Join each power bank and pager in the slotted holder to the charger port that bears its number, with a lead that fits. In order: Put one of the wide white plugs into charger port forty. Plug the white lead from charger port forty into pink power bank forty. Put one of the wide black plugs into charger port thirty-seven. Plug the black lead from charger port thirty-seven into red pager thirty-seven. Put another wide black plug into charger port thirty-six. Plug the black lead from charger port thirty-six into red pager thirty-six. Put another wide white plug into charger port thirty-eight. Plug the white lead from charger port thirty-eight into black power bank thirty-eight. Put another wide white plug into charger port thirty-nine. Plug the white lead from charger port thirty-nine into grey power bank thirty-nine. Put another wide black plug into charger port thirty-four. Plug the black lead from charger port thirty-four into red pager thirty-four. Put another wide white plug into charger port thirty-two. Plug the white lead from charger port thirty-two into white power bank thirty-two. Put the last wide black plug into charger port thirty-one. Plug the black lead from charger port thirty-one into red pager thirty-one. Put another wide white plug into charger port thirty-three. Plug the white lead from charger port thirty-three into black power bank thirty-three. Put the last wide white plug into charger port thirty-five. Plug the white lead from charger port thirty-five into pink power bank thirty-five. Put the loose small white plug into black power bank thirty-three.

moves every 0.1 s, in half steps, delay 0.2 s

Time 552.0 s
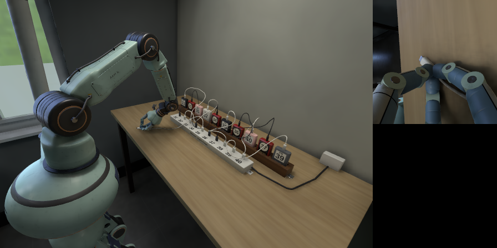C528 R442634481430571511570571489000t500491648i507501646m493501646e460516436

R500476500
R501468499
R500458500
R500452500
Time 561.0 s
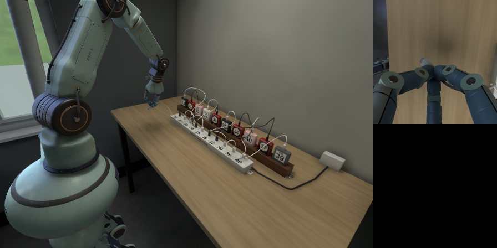C528 R461594482485597518598512518000t500492647i505502647m492503646e437479410

R569464524511488466500
R572464526511488463500
R574466528511488463500
R575468529510488465500
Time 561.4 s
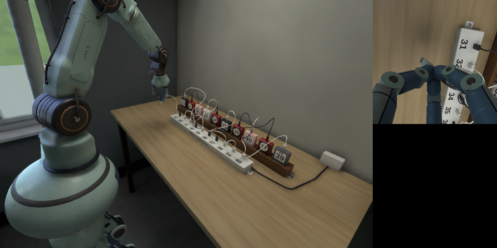C528 R476586487507597525595485528000t500492647i505502647m492503646e436477408

R578472532510488465500
R582484536511488466500
R589494540511488466500
R592512546510490467500
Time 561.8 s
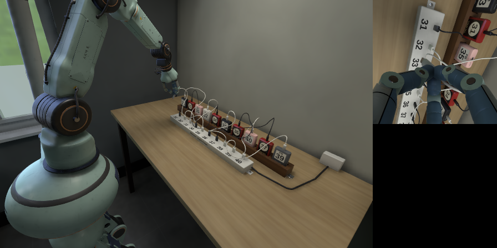C528 R493579494529590533585460534000t500492647i505502647m492503646e438479409

R594526550510490470500
R588540550508492474500
R584550549507492479500
R571564545506494486500
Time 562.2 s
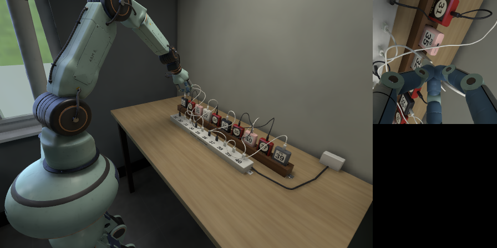C528 R513582504545579542571440537000t500492647i505502647m492503646e446487418

R557574536503498491500
R536552521
hold
R503500500501500499500
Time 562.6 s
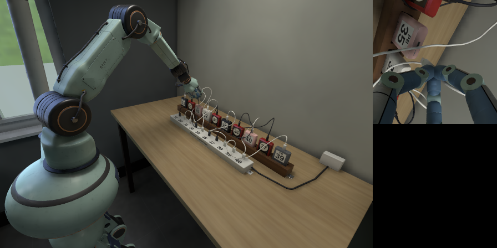C528 R526594512550574546564433538000t500492647i505502647m492503646e453498426

R499502499
hold
hold
hold
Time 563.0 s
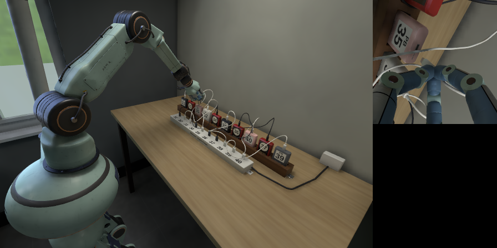C528 R528596513551573546563432538000t500492647i505502647m492503646e455500427

R496500510
R492500520
R489500523
R490500521
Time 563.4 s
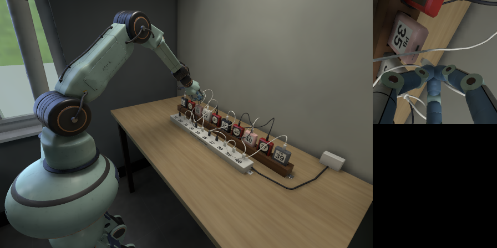C528 R528596514551573546563432538000t500492647i505502647m492503646e455500427

R493506516
R497516509
R501518501
R504516496
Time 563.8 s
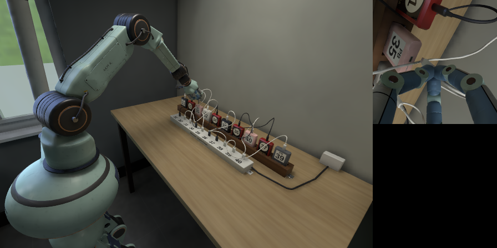C528 R525597518551573546563432538000t500492647i505502647m492503646e454503430

R508510489
R511504483
R510502487
hold
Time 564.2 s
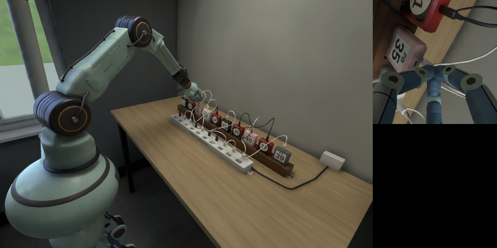C528 R527600517551573546563432538000t500492647i505502647m492503646e455503430

R500504500
R500504500
hold
R500504500
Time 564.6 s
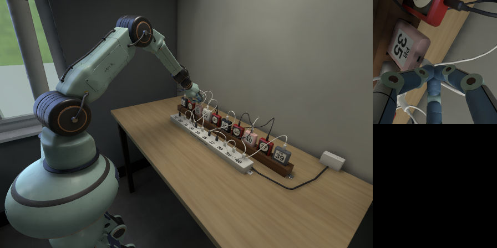C528 R528601516551573546563432538000t500492647i505503647m492503646e456503430

hold
hold
hold
R500498500
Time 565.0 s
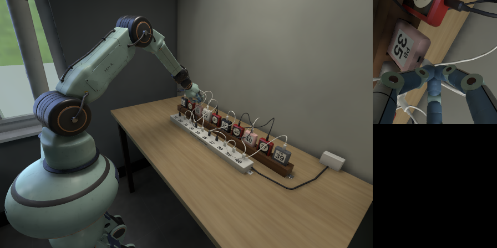C528 R528601516551573546563432538000t500492647i505503647m492504646e456503430

R499494499
R496494496
R493496496
hold
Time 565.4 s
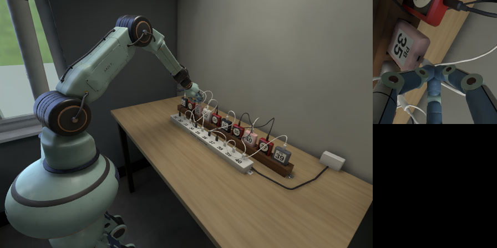C528 R527600515551573546563432538000t500492647i505503647m492503646e455502429

hold
hold
R499504499
R499506499
R500506500
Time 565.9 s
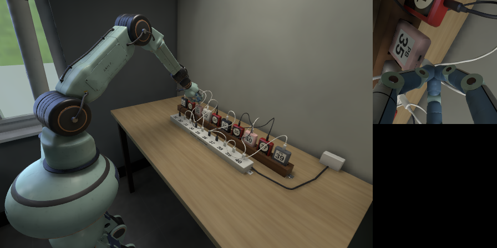C528 R527600515551573546563432538000t500492647i505503647m492503646e455502429

R500506500
hold
R500504500
hold
